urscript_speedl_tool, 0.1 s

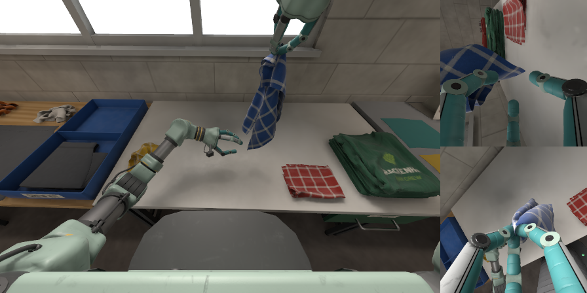R 141 110 421, -4 87 50, 30 48 -82, 0, tips 0 -6 148, 10 6 148, -4 3 148. L 71 478 432, 94 34 -2, -31 82 -49, 50, tips 0 33 147, 29 -16 147, -28 -17 146. Base. Head 0 49. Camera 1429, 0 75 66, 100 0 0

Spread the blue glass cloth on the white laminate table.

speedl(in_tool([0.000, 0.000, 0.000, 0.00, 0.00, 0.00]), a=5) # right
rq_move(196) # right
set_thumb([0.000, 0.000, 0.000]) # right
set_index([0.000, 0.000, 0.000]) # right
set_middle([0.000, 0.000, 0.000]) # right
speedl(in_tool([0.001, 0.003, 0.046, 0.00, 0.00, 0.00]), a=5) # left
rq_move(164) # left
set_thumb([0.000, 0.000, 0.000]) # left
set_index([0.000, 0.000, 0.000]) # left
set_middle([0.000, 0.000, 0.000]) # left
set_base([0.000, 0.000, 0.00])
set_head([0.00, 0.00])
